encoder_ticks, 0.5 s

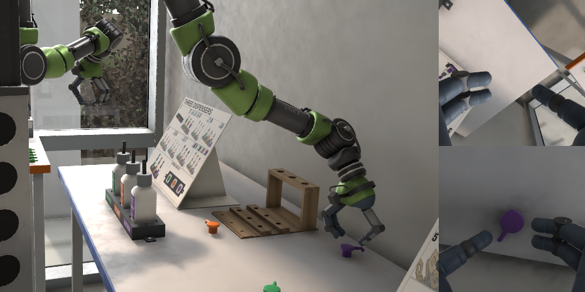R joints 26 22 46 -43 -58 -94, 507 -502 34, 0 1 -100, 4 100 1, 44, tips 0 -31 130, 12 30 130, -12 30 130. L joints 18 -7 118 -42 -107 -102, 367 385 242, 0 0 -100, -34 94 0, 45, tips 0 32 130, 12 -31 131, -12 -31 131. Torso joints 816. Base. Camera -479 -1051 464, 69 69 -20, 71 -70 5
2349,2297,2569,1558,1393,982,44,0,-31,130,12,30,130,-12,30,130,2249,1966,3388,1569,829,888,45,0,32,130,12,-31,131,-12,-31,131,816,0,0,2048

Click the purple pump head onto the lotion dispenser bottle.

2350,2298,2529,1527,1436,1011,44,0,-31,129,12,29,130,-12,30,130,2249,1967,3387,1569,829,888,45,0,32,129,12,-31,130,-12,-31,130,816,0,0,2048
